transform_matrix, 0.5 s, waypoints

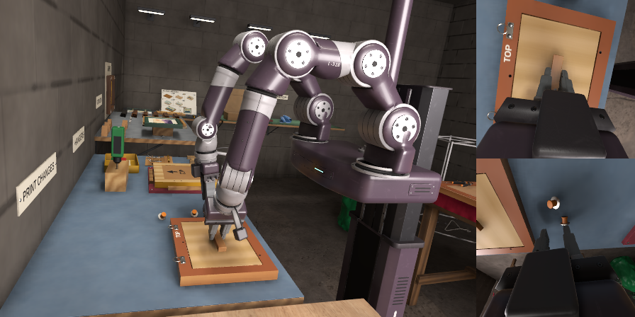R 400 -139 943, -14 -2 -99, 14 -99 0, 31. L 410 63 922, 1 -53 -85, -100 -2 0, 19. Base. Camera 596 851 1310, -26 -94 -22, -96 25 10
right matrix: 0.980 0.141 -0.140 0.400 0.140 -0.990 -0.017 -0.139 -0.141 -0.003 -0.990 0.943; gripper: 0.031
left matrix: 0.016 -1.000 0.009 0.410 -0.848 -0.018 -0.530 0.063 0.530 0.001 -0.848 0.922; gripper: 0.019
base: 0.000 0.000 0.000

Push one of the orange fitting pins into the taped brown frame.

right matrix: 0.724 0.681 -0.105 0.422 0.675 -0.732 -0.092 -0.134 -0.139 -0.004 -0.990 0.947
left matrix: 0.015 -1.000 0.008 0.409 -0.848 -0.017 -0.529 0.063 0.529 0.001 -0.848 0.918; gripper: 0.000
